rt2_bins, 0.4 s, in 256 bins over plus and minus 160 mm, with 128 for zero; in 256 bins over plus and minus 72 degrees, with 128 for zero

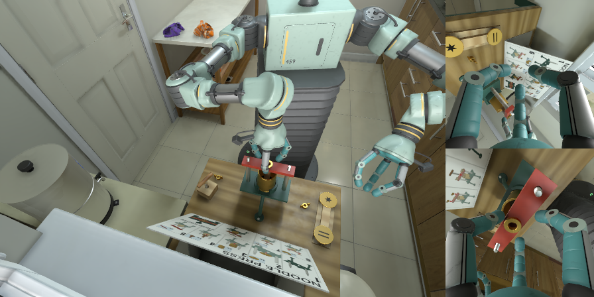R 510 -145 226, 8 3 -100, -97 22 -7, 52, tips 0 -34 147, 30 18 146, -29 17 146. L 588 118 220, 59 -50 -64, 81 41 42, 31, tips 0 24 147, 21 -12 147, -21 -11 146. Base. Camera 904 -208 774, -62 -11 -77, -7 99 -8

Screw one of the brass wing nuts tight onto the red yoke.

0 114 93 156 129 131 102 170 128 130 128 127 126 128 130 127 128 128 128 128 128 128 128 198 128 128 128 128 128 128 128 128 128 128 128 128
